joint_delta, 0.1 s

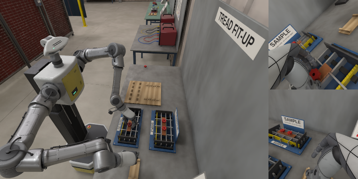R joints 52 90 -60 108 106 -32 26, 628 -402 152, -5 50 -87, 99 10 0, 21, tips 14 25 134, 17 77 136, 7 47 80, -11 43 71. L joints 116 13 -128 108 43 -43 137, 567 -146 61, 0 -2 -100, -97 26 0, 37, tips 14 -24 134, 26 -77 136, 7 -78 136, -11 -44 71. Torso joints 748. Base. Camera 730 -753 959, -14 74 -66, 99 16 -3

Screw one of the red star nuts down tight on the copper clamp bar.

R500500500500500500499501t500500500i501500500m500500500r500500499 L459461608465718279557499t500499500r500500500 B500500500
